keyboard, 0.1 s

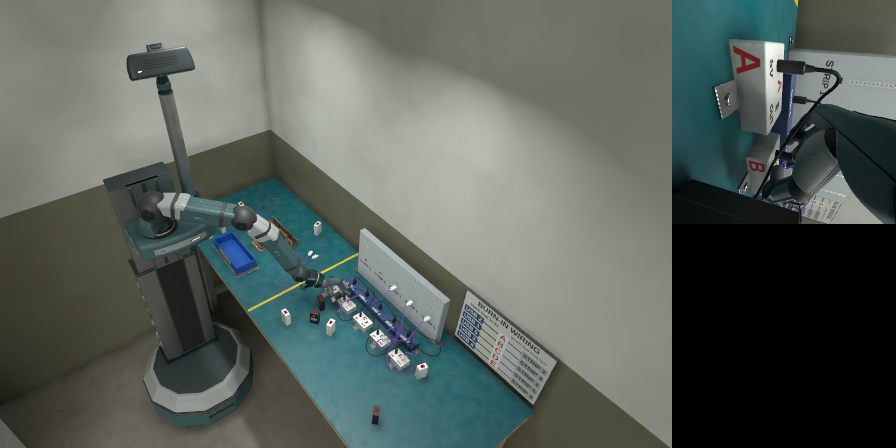R 60 1583 1361, 56 62 -54, 74 -9 67, 22, tips 17 20 106, 17 71 107, 6 43 74. Base. Camera 1617, 1 65 76, 100 -1 0

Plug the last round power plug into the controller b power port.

> a1 r1 w1
